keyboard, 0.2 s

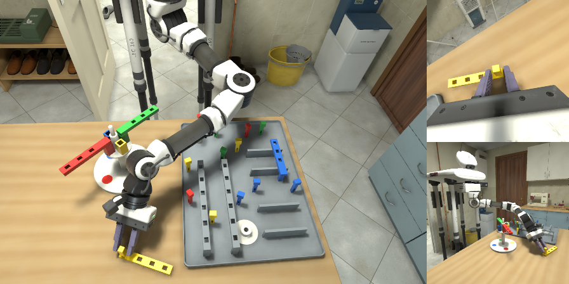R -190 726 230, -21 71 -67, -96 0 30, 27. Base. Camera 761, 4 78 63, 100 -5 0

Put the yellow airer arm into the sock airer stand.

> a1 x27
